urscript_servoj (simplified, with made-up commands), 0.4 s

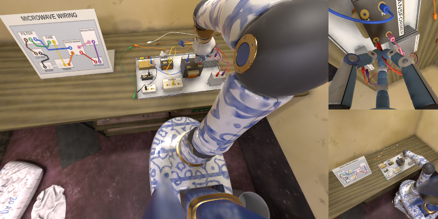R joints -13 0 -18 119 -21 46 55, 461 -102 993, 26 -29 -92, 63 -67 38, 0, tips 0 -11 146, 6 2 149, -6 1 149. Torso joints 455. Base. Head -7 66. Camera -1 143 1456, 41 -5 -91, -12 -99 0
servoj([-0.2326, 0.0060, -0.3226, 2.0748, -0.3699, 0.7996, 0.9547])
rq_move(255)
set_thumb([0.000, -0.011, 0.146])
set_index([0.006, 0.002, 0.149])
set_middle([-0.006, 0.001, 0.149])
set_torso([0.455])
set_base([0.000, 0.000, 0.0000])
set_head([-0.1205, 1.1494])

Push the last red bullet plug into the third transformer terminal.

servoj([-0.2521, 0.0734, -0.3057, 2.0340, -0.4239, 0.8603, 1.0195])
set_thumb([0.000, -0.006, 0.144])
set_index([-0.007, -0.005, 0.142])
set_middle([0.007, -0.004, 0.142])
set_base([0.000, 0.000, 0.0001])
